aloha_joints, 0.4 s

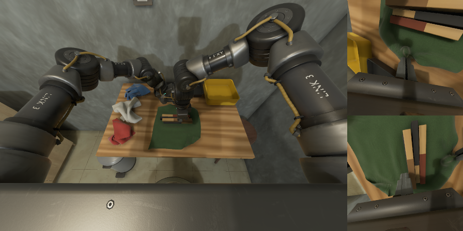R joints 103 0 -122 100 -56 8 95, 474 -37 64, 0 0 -100, 100 5 0, 0. L joints 89 9 -117 67 -35 23 -22, 618 -6 45, -1 -53 -85, 1 85 -53, 2. Torso joints 717. Base. Head 0 55. Camera 122 0 602, 57 0 -82, 0 -100 0
[1.551, 0.158, -2.036, 1.174, -0.604, 0.409, -0.381, 0.02, 1.802, 0.008, -2.135, 1.746, -0.978, 0.134, 1.658, 0.00, 0.717, 0.000, 0.000, 0.000, 0.001, 0.961]

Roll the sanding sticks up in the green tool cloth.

[1.552, 0.159, -2.035, 1.177, -0.605, 0.408, -0.381, 0.03, 1.823, 0.090, -2.169, 2.004, -0.944, 0.009, 1.582, 0.00, 0.717, 0.000, 0.000, 0.000, 0.001, 0.961]
